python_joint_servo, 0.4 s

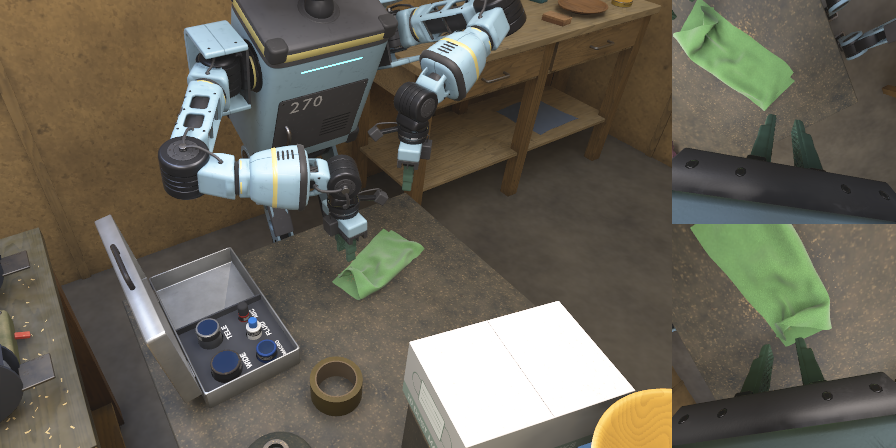R joints 104 38 -92 105 83 -82 -23, 475 -153 89, -1 5 -100, 100 1 -1, 30. L joints 139 17 -118 109 -71 65 -52, 423 49 174, 0 0 -100, -72 69 0, 22. Torso joints 438. Base. Camera 1238 -627 930, -66 39 -65, 51 86 0
right.servo_j([1.820, 0.669, -1.601, 1.833, 1.448, -1.433, -0.406])
right.gripper.move(0.030)
left.servo_j([2.431, 0.298, -2.057, 1.905, -1.237, 1.130, -0.911])
left.gripper.move(0.022)
torso.move(0.438)
base.move(0.000, 0.000, 0.000)

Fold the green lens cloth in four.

right.servo_j([1.789, 0.635, -1.643, 1.851, 1.382, -1.448, -0.344])
